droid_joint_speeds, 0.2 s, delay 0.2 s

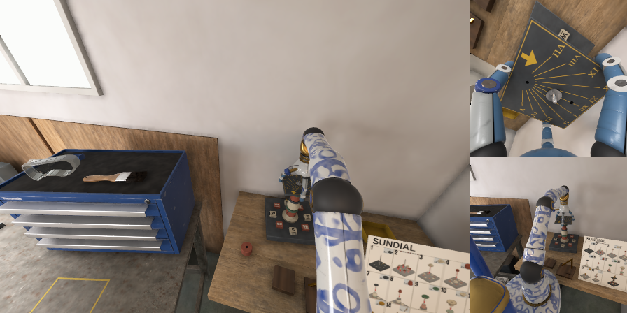R joints -7 43 -11 54 8 83 -9, 642 19 251, 0 1 -100, 99 12 0, 139, tips 0 -65 150, 75 39 143, -74 38 144. Torso joints 575. Base. Camera 28 172 771, 82 19 -53, 23 -97 0

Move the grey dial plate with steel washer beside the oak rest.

[0.02, 0.03, 0.00, -0.28, 0.00, 0.25, 0.02, 0.13, 0.000, -0.007, 0.004, -0.005, 0.006, 0.000, 0.002, 0.006, 0.000, 0.001, 0.000, 0.000, 0.00]
